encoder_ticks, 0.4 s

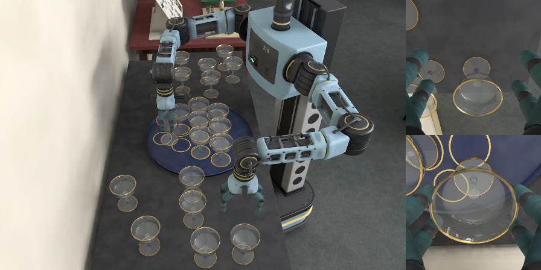R joints 86 16 -87 81 85 -92 -3, 500 -20 147, 1 -1 -100, 38 92 0, 71, tips 19 -43 131, 19 44 131, -19 43 131, -19 -43 131. L joints 101 83 -101 100 92 -89 -6, 433 443 158, 0 -1 -100, -92 39 0, 90, tips 19 53 131, 19 -53 131, -19 -53 131, -19 53 132. Torso joints 608. Base. Camera 803 1015 1080, -29 -67 -69, -91 41 -1
3032,2229,1062,2969,3021,1005,2019,71,19,-43,131,19,44,131,-19,43,131,-19,-43,131,3200,2992,894,3183,3094,1032,1976,90,19,53,131,19,-53,131,-19,-53,131,-19,53,132,608,0,0,2048

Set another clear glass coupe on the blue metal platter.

3022,2213,1059,3000,3014,1010,2062,56,18,-33,131,19,29,130,-19,29,130,-19,-28,130,3216,2950,838,2972,3104,1068,1698,91,19,54,131,19,-54,131,-19,-54,131,-19,53,132,609,0,0,2048
